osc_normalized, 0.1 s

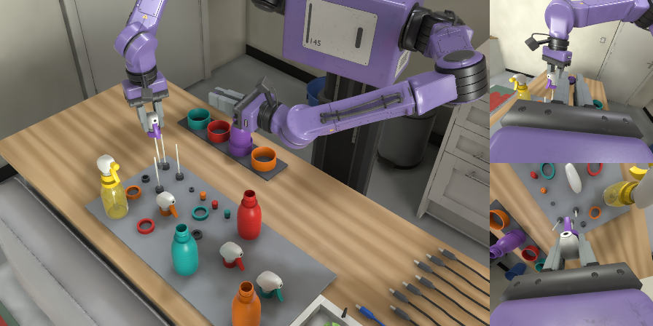R 593 -264 209, 0 6 -100, 85 -52 -3, 28. L 543 -101 318, 0 -100 -2, -100 0 1, 14. Base. Camera 1284 444 945, -63 -40 -67, -54 84 0

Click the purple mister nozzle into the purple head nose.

[-0.047, 0.097, 0.053, 0.124, -0.034, 0.147, 1.00, 0.006, -0.028, -0.017, -0.026, 0.000, 0.004, 1.00, 0.000, 0.000, 0.000]
